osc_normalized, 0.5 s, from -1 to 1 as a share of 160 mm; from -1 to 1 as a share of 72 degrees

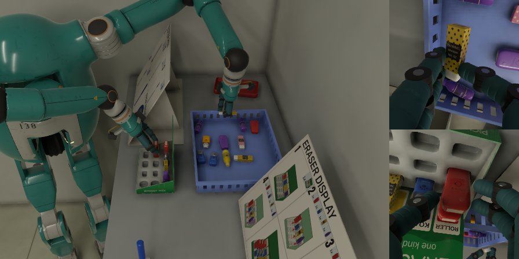R 277 295 60, 17 50 -85, -98 14 -11, 35, tips 0 -25 146, 12 29 147, -12 26 146. L 240 575 87, -23 3 -97, 92 -32 -22, 12, tips 0 13 141, 12 -16 157, -12 -17 157. Base. Camera 1104 35 862, -68 34 -65, 43 90 2

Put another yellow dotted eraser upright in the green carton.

[0.022, -0.069, 0.205, 0.000, 0.000, 0.000, 0.42, 0.000, -0.007, 0.000, 0.000, 0.000, 0.000, 0.000, -0.004, 0.000, -0.002, -0.001, 0.003, 0.000, 0.000, 0.000, 1.00, 0.000, 0.000, 0.000, 0.000, 0.000, 0.000, 0.000, 0.000, 0.000, 0.000, 0.000, 0.000]
